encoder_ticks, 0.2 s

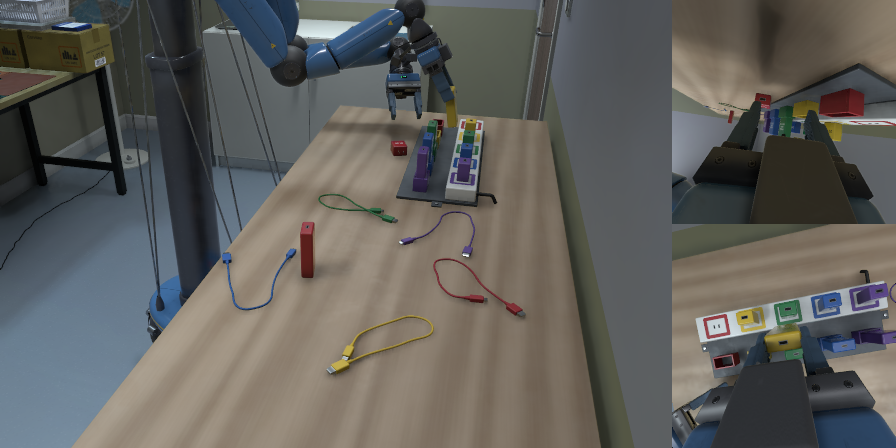R joints -24 26 93 -14 -92 21, 639 -26 1029, 50 -5 -86, -2 -100 4, 45. L joints 13 5 93 49 -90 100, 515 139 913, 25 -72 -65, 95 32 0, 63. Torso joints 745. Base. Camera 726 -1571 1478, -21 85 -48, 97 24 0
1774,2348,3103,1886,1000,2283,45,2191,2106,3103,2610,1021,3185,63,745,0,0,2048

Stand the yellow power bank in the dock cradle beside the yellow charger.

1727,2366,3047,1899,993,2328,35,2192,2106,3103,2610,1020,3185,63,745,0,0,2048
